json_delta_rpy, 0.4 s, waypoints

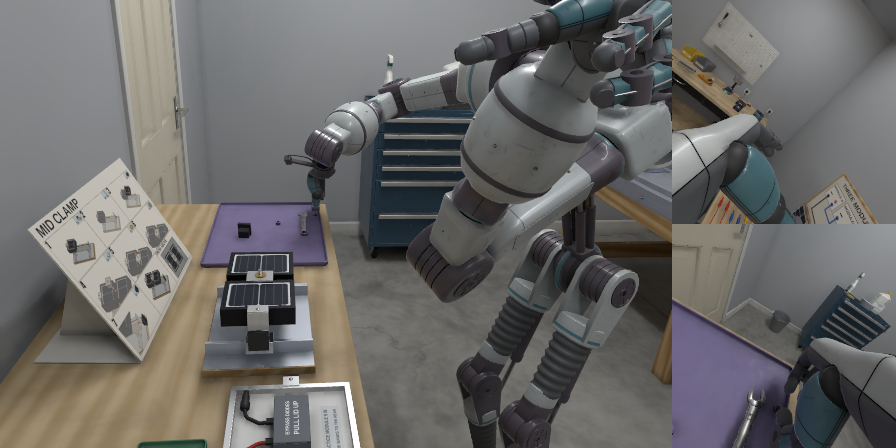R 420 -542 31, 0 0 -100, -37 -93 0, 12, tips 24 35 133, 26 81 135, 9 54 93. L 636 526 579, 97 7 -23, 7 -100 -1, 119, tips 21 14 152, 30 -130 154, 6 -130 154. Base. Camera 941 859 612, -36 -85 -39, -93 38 3

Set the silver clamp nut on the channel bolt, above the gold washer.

{"right": {"position": {"x": 1.3, "y": 0.7, "z": -28.5}, "rotation": {"roll": 0.0, "pitch": 0.0, "yaw": 0.1}, "thumb": {"thumb_x": 0.1, "thumb_y": 0.1, "thumb_z": 0.0}, "index": {"index_x": 0.0, "index_y": 0.0, "index_z": -0.1}, "middle": {"middle_x": 0.0, "middle_y": 0.1, "middle_z": -0.2}}, "left": {"position": {"x": 0.2, "y": 0.2, "z": -0.3}, "thumb": {"thumb_x": -0.1, "thumb_y": -0.1, "thumb_z": 0.0}, "index": {"index_x": 0.0, "index_y": 0.1, "index_z": 0.0}, "middle": {"middle_x": 0.0, "middle_y": 0.1, "middle_z": 0.0}}, "base": {"forward": 0.0, "left": -0.1, "turn_left": 0.0}}
